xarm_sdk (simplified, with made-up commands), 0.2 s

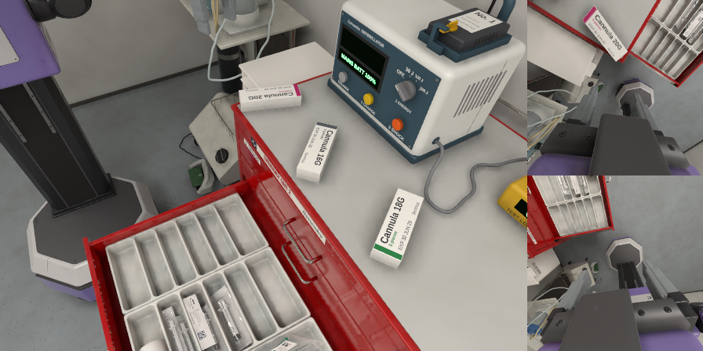R 419 63 1186, 0 0 -100, 0 -100 0, 94. L 361 501 1077, 4 4 -100, 34 -94 -2, 61. Camera 1047 257 1436, -58 29 -76, 46 89 -2
right.set_servo_cartesian([419.2, 63.4, 1185.8, -180.0, 0.0, 0.0])
right.set_gripper_position(850)
left.set_servo_cartesian([361.2, 501.3, 1076.5, -178.7, -2.6, 19.9])
left.set_gripper_position(552)

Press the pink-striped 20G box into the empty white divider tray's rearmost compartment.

right.set_servo_cartesian([418.9, 63.2, 1186.0, -180.0, 0.0, 0.0])
left.set_servo_cartesian([384.7, 517.2, 1038.3, -178.1, -5.2, 37.3])
